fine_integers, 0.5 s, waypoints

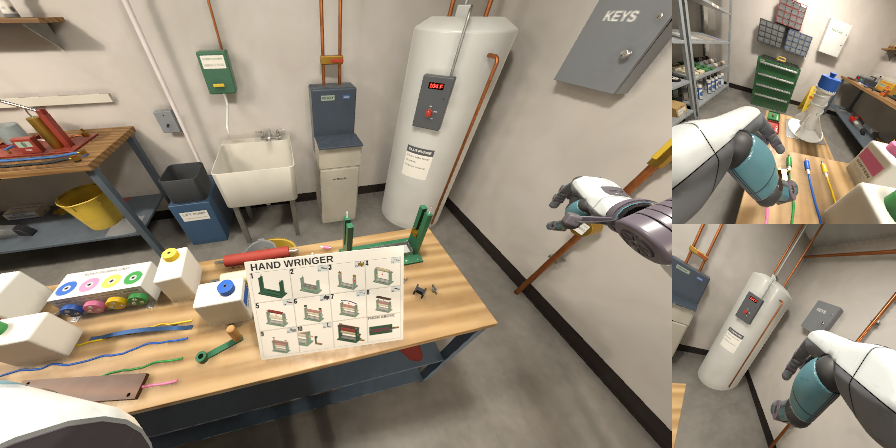R 654 -466 355, 45 -12 -88, 86 -23 47, 23, tips 22 28 153, 22 89 155, 9 54 92. L 51 903 106, 60 44 -67, 60 -80 1, 32, tips 21 -22 153, 22 -94 155, 9 -55 93. Base. Camera 142 13 727, 71 12 -69, 16 -99 0
65409,-46638,35468,21611,16653,4145,2316,2185,2781,15295,2249,8858,15465,872,5417,9248,5126,90298,10643,-25296,-8538,-11253,3212,2096,-2208,15301,2160,-9441,15471,852,-5479,9280,0,0,0

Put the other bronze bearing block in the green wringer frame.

65422,-46648,35509,21607,16648,4145,2363,2169,2803,15293,2272,8843,15465,869,5468,9221,4081,91558,5133,-25029,-8962,-11019,3221,2083,-2218,15301,2150,-9457,15472,879,-5462,9269,-5,-4,0
